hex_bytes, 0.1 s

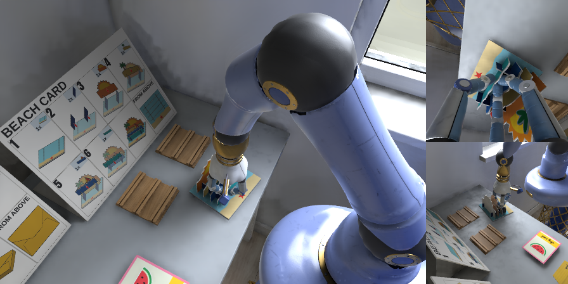R 34 754 430, 0 100 3, -79 -2 62, 5, tips 0 -12 147, 7 6 146, -7 6 146. Camera 796, 0 79 61, 100 0 0

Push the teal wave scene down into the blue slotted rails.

800800800800800800EB18008008008138057FF7F08067FF
